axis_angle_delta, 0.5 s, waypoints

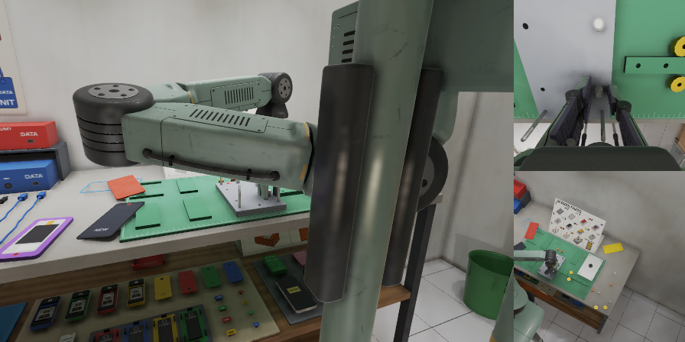R 556 25 41, 0 0 -100, 2 -100 0, 24. Base. Camera -59 284 284, 90 -33 -28, -34 -94 1

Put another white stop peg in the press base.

position: 0.2 -2.0 3.7; gripper: 2.7
base: 0.0 0.0 0.0
